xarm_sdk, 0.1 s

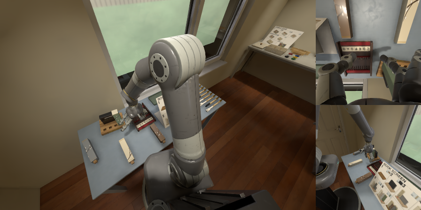R 457 185 180, 1 2 -100, -30 95 1, 69, tips 0 -47 175, 30 124 157, 0 45 178, -30 121 160. Base. Camera 13 138 873, 61 -16 -78, -25 -97 0
arm.set_servo_cartesian([456.8, 185.2, 179.8, 179.3, 0.9, -162.5])
arm.set_gripper_position(385)
arm.move_thumb(0.0, -47.1, 175.5)
arm.move_index(30.3, 124.4, 157.3)
arm.move_middle(0.0, 45.3, 178.1)
arm.move_ring(-30.3, 121.0, 160.3)
base.move(0.0, 0.0, 0.0)

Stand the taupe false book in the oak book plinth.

arm.set_servo_cartesian([435.8, 136.3, 151.9, 179.6, 0.4, -161.3])
arm.set_gripper_position(384)
arm.move_thumb(0.0, -46.9, 175.6)
arm.move_index(30.3, 124.7, 157.3)
arm.move_middle(0.0, 45.6, 178.0)
arm.move_ring(-30.3, 125.7, 156.6)
